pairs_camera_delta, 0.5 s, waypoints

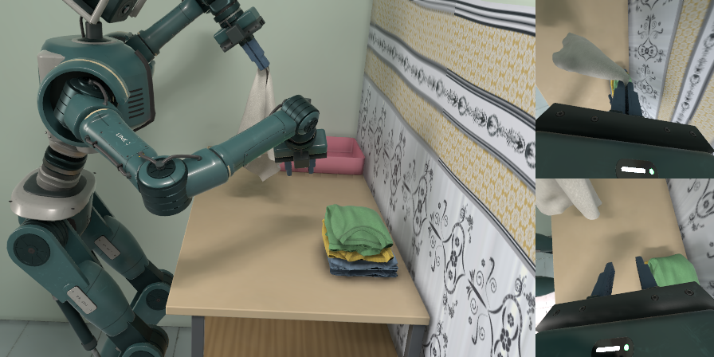R 73 -22 1291, 5 49 87, 100 -10 -1, 38. L -12 -275 1365, 57 76 31, 80 -42 -44, 2. Base. Camera 646, 6 -93 -37

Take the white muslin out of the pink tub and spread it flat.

R: position x=-24 y=+8 z=+3 rotation rx=+18.0 ry=-5.8 rz=+4.3 grip=+3 | L: grip=+2 | base forward=+0 left=+0 turn_left=+0.0
